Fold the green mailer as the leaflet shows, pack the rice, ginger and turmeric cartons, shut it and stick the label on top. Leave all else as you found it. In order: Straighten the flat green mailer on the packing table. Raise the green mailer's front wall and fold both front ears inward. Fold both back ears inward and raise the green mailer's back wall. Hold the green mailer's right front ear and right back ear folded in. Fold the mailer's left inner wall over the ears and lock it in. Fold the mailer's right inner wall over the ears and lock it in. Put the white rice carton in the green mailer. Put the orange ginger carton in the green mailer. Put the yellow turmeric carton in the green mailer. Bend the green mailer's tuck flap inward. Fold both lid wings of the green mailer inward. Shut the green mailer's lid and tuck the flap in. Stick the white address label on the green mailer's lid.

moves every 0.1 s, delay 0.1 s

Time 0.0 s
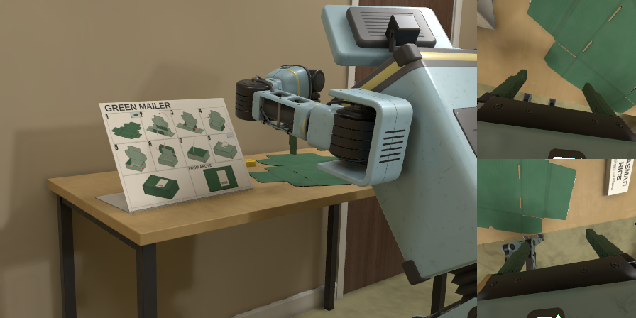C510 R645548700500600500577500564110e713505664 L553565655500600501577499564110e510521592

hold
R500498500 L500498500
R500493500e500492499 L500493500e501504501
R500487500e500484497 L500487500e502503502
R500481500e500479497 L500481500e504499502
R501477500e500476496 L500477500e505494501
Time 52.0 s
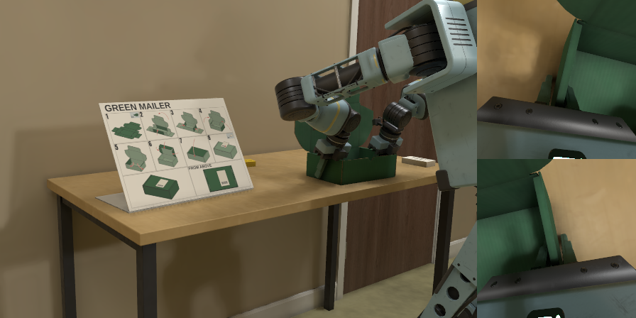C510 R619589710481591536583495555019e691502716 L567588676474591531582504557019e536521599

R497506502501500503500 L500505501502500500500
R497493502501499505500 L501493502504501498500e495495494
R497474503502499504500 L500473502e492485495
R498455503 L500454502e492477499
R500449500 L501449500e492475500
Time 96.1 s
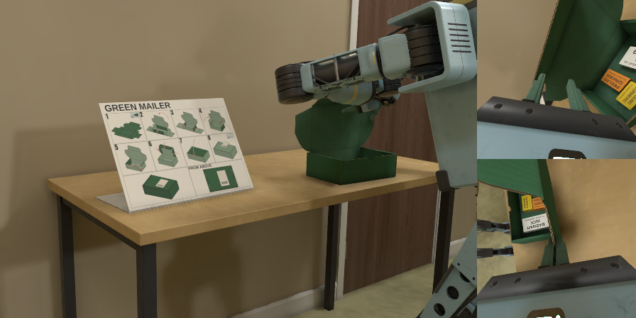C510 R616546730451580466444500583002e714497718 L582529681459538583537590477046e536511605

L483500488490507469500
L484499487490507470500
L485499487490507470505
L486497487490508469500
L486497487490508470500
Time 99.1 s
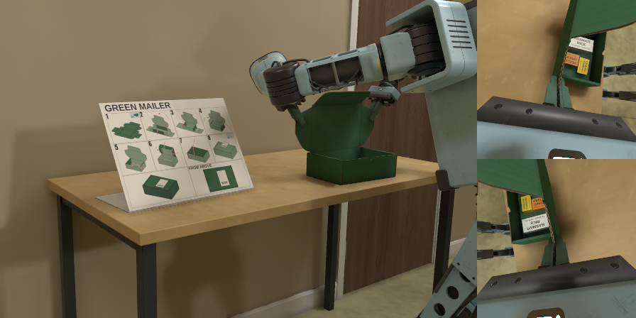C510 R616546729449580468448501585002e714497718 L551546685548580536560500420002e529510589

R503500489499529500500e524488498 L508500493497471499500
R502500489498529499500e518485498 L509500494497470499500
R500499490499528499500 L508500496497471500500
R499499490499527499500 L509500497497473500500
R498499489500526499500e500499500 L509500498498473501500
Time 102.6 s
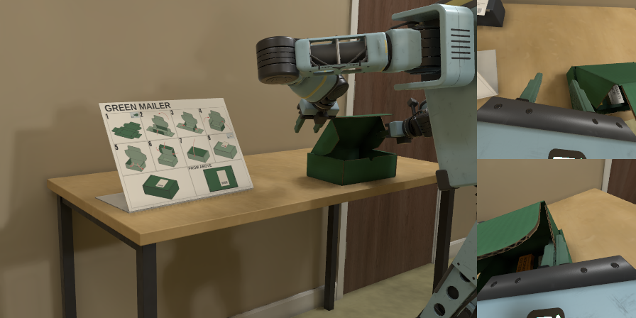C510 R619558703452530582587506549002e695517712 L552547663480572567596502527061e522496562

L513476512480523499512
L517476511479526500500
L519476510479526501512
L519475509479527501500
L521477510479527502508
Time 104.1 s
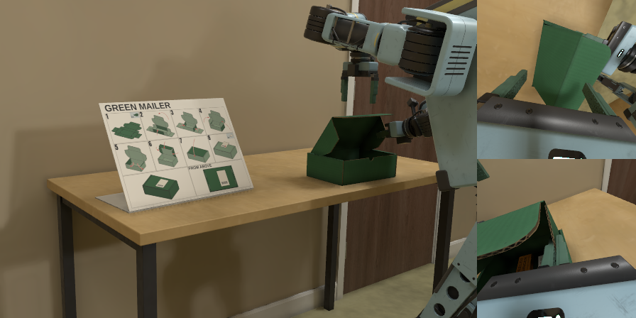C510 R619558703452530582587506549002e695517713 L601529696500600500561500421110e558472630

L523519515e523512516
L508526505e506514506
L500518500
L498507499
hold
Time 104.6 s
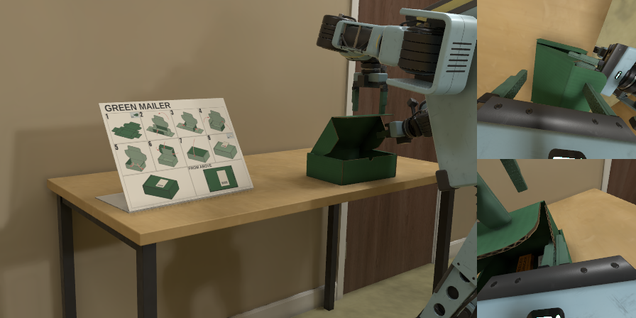C510 R619558703452530582587506549002e695517712 L609538702500600500556500417110e568477637

hold
R502504495500499500520
R505508489501499500500
R510513480501498499500
R514515477501496499500e508523492
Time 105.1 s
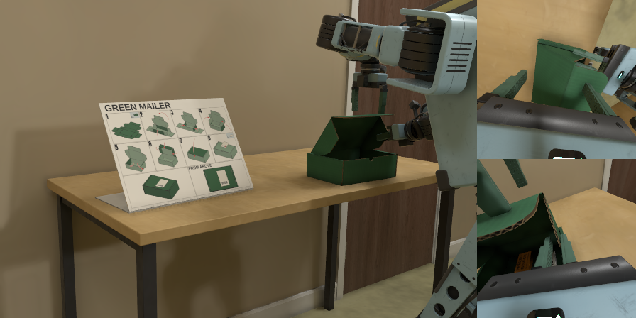C510 R621560700451529582587505550022e694518712 L609538702500600500556500417110e567477637

R521513486501496498500e527523494
R527509501501496497494e544515497
R533504517500496497500e562500500
R536504529496495497482e570482503
R530504538489493495500e567460506
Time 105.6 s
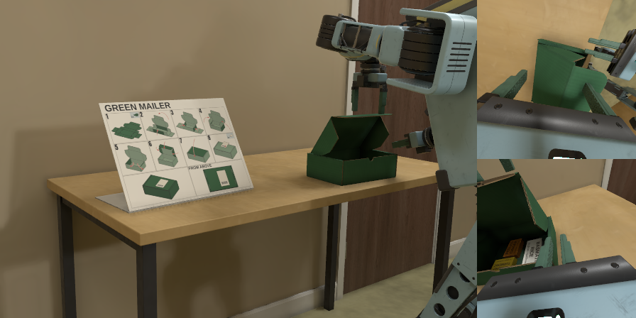C510 R635565700446532578583500556009e712526710 L609538702500600500557500417110e567477637

R519507541481492492500
R502508536476491491500
R487509528474490492500
R481508522475491493500e497463508
R482506520477492494500e488465509
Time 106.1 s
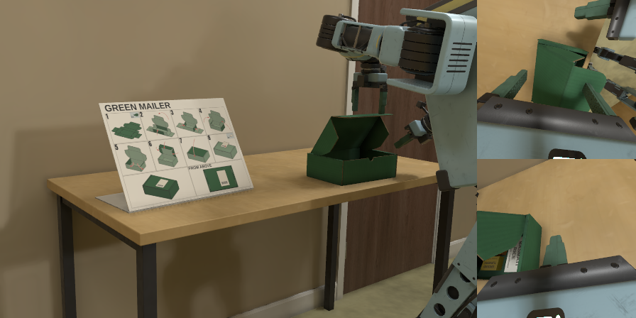C510 R637569719442564551573514567000e737505712 L609538702500600500556500417110e567477637

R485506517479493494500
R487506514481494495500 L501501500
R486504510485496497500 L501503498
R486504508487497499500 L502504497
R487506506488498499500 L501504496
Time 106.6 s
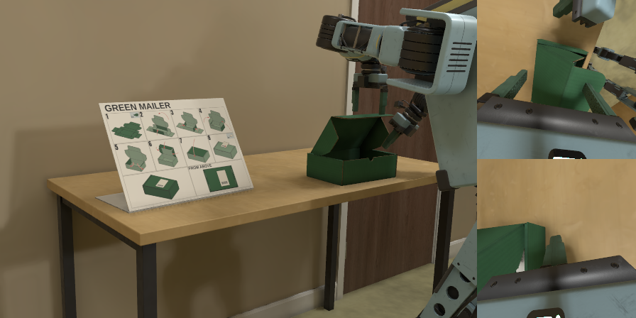C510 R629571727444580520567531567000e728490716 L609539701500600500557500418110e567477637

R487505507489498498500e477489504 L501504496
R487504507489498498500e480497503 L501504496
R485505508488498499500e483509502 L501505497
R481505508486498499500e485522502 L502505496
R480505507485497499500e485531501 L502505496
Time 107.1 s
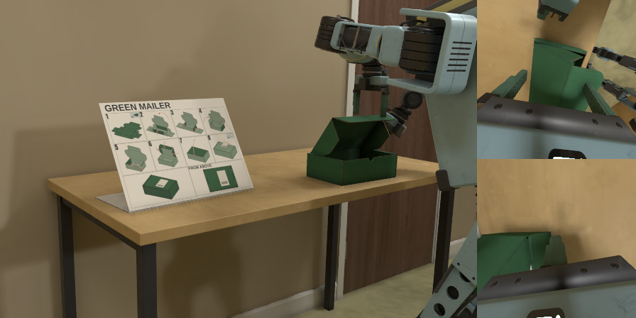C510 R621574731445583499566544562000e717487718 L610540699500600500557500418110e566478636

R480506505485497499500e482532499 L502505496
R476505501484498500500e474528498 L501505496
R467511488482498500500e462528495 L503509494
R465514477483498499500e461526493 L503512493
R475508476489499500500e476515495 L502512494
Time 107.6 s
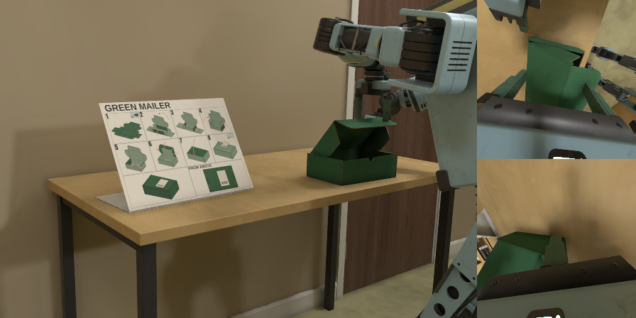C510 R607578729447579470563561548000e703503717 L612544697500600500557500418110e565479636

R491507481494500500500 L502516495500501501492
R498502491 L503518496502501502500
L504520496503500502473
R500501498 L503519496503500502500
L502516498504500502469
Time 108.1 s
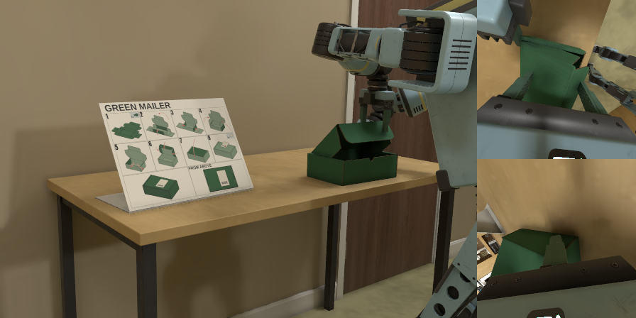C510 R602580723447577464563564543000e697508715 L613553694498600502556503417082e564483636

L499512501504500503500
L497508504504500502500e501498500
L498506503
L499506501503500502497
L501509499506500505500
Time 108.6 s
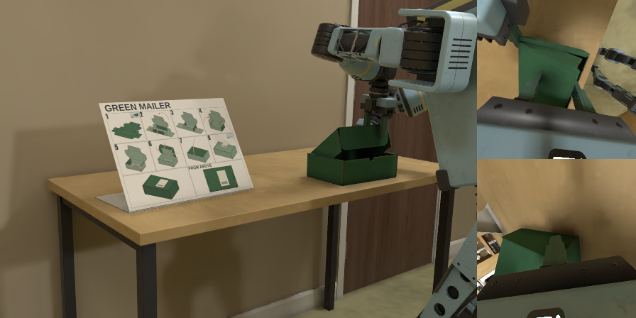C510 R602580722447576464563564543000e697508715 L613557694495600507556509417055e564483636

L502513497509500507500
L502514497511500507500
L502514498511500507500
L501514498511500507500
L502513497506500504517
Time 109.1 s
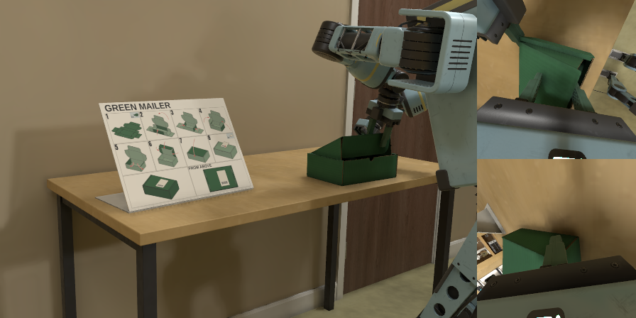C510 R602580722447577464563564543000e697508715 L615563692483595525554530421055e565482636

L504509493495500497500
L507505490485500491534
L507504489482500488500e495510498
L508505488484500489523
L507509488487500492500
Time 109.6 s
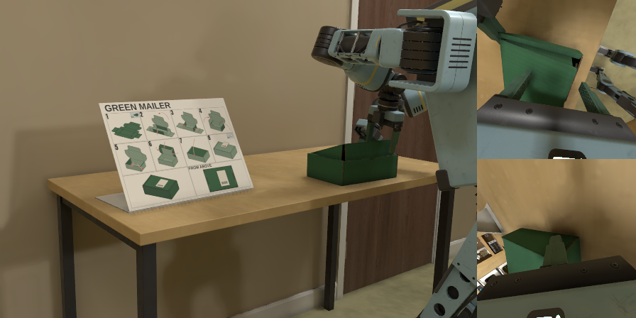C510 R602580722447577464563564543000e697508715 L618566687493599510556512418101e565486636

L505513491491500494500
L504516494
L503514496498500499500
L502508498
hold
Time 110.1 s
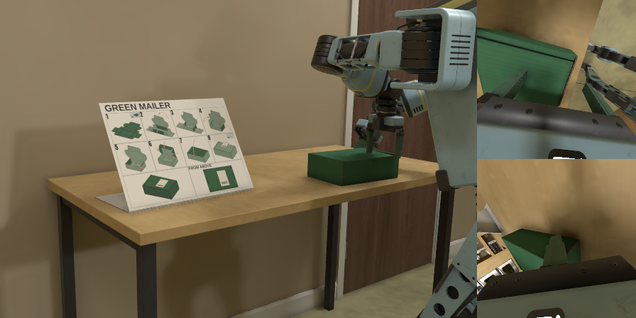C510 R602580722447577464563564543000e697508715 L620572684499600501556501417110e564492636

L501503499
hold
hold
R504483513 L501492499499500499480
R508468526501499499510 L501481499498500499460
R507470529508492493507 L500473500
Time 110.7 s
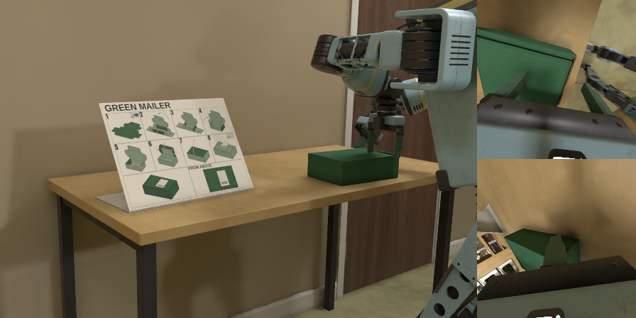C510 R603575726447577464563564544000e698507716 L620570684499600501556501417097e564491636

R504484524516484487509 L498475500499498500470e497483498
R500489522522480486500 L484482500500488500500e490485494
R500489523524480487504 L469491501499476501489e484491490
R501489523525480488500 L463495501498471501500
R501489522525481490504e484474495 L463495501498471502490
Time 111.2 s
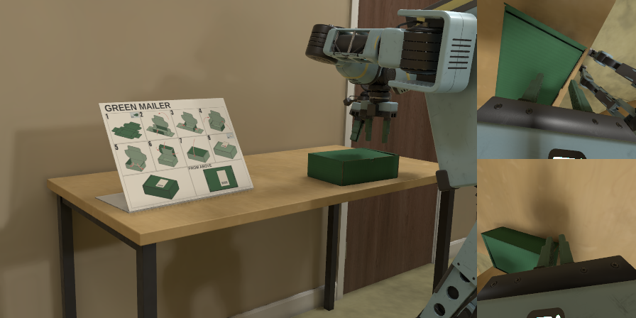C510 R604566738473595482554531578012e687495715 L611560684499600499574500433050e560484633

R502489522526481493500 L463495501498470502500
R502488522527482495505 L463495501499470501490
R502489522528482498500 L463496501499470501500
R501488523528483501504 L463495501498470501490e486495488
R501489523527483503500e517489504 L464495500498471500500e487495488
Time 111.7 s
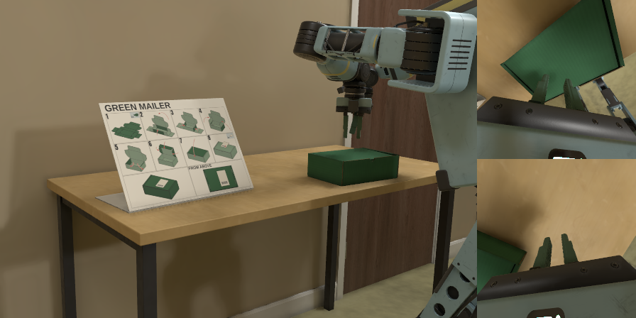C510 R605561750481595524525481595025e683482714 L591557684499600495599500483023e551483626

R501489523527484505505e521495505 L464495501498471500490e488497487
R501488523526485508500 L464495501498472500500e489498488
R500488521525485510504 L465496501498473500490
R500491519522486512500 L468497500498474500500
R499491519520486514500e536534507 L469497500498474500500
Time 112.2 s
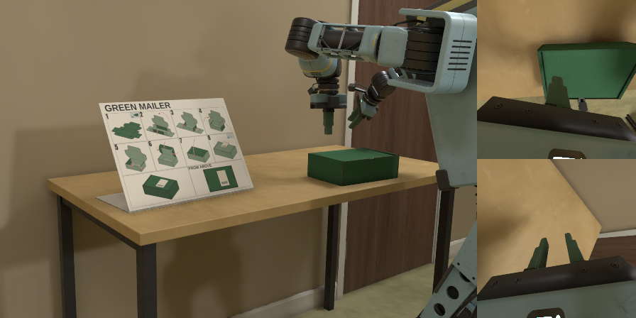C510 R605554763457570557506439579034e694479716 L572555684503600491594500535000e544481619

R499491516517489512500e533538505 L475496501499480500500
R502495509510495506500 L487498501500490500500
hold
hold
R500501501
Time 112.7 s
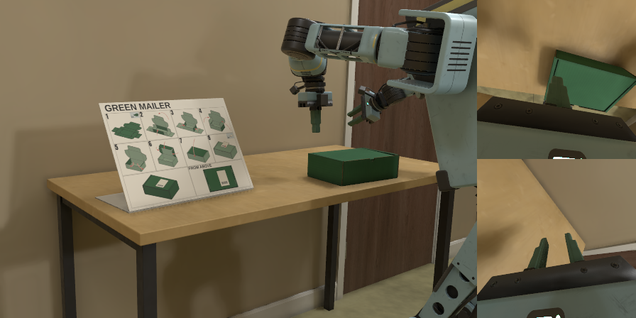C510 R606551768442551563507426566034e706490718 L563553685506599492583500556000e541482616

B501501502
B503502511
B506505523
B510508537
R498501500500500500500 B513510548
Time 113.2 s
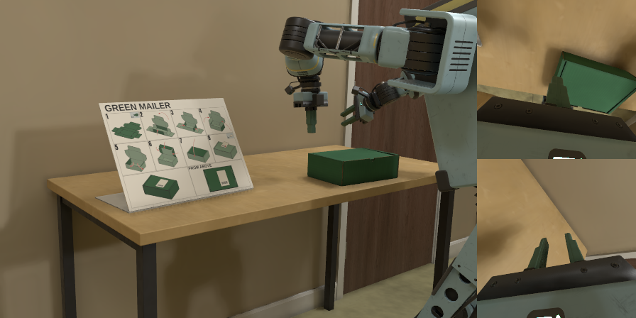C510 R596551766439551561504426567034e700491720 L557554680506599492580500560000e539482613

B516512558
B518514566
B519516572
B520517576
B520517576
